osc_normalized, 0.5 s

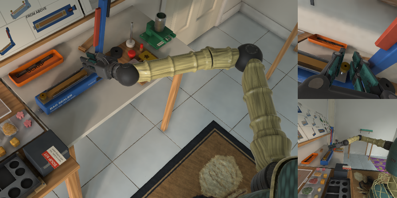R 907 -381 124, 92 -15 -37, -16 -99 -1, 23. Base. Camera 307 359 1172, 22 -55 -81, -86 -50 10

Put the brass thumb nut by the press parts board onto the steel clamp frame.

[-0.004, 0.003, -0.073, 0.000, 0.000, 0.000, 0.75, 0.000, 0.000, 0.000]
